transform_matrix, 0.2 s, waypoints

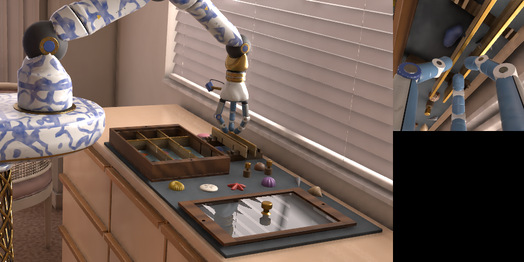R 631 0 87, 0 0 -100, 100 -1 0, 21, tips 0 -19 146, 16 9 147, -16 9 146. Base. Camera -344 -1636 614, 45 85 -27, 89 -44 7
matrix: 0.008 1.000 -0.001 0.631 1.000 -0.008 -0.002 0.000 -0.002 -0.001 -1.000 0.087; gripper: 0.021; thumb: 0.000 -0.019 0.146; index: 0.016 0.009 0.147; middle: -0.016 0.009 0.146
base: 0.000 0.000 0.000

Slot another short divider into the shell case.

matrix: 0.007 1.000 -0.001 0.630 1.000 -0.007 -0.002 -0.001 -0.002 -0.001 -1.000 0.067; gripper: 0.022
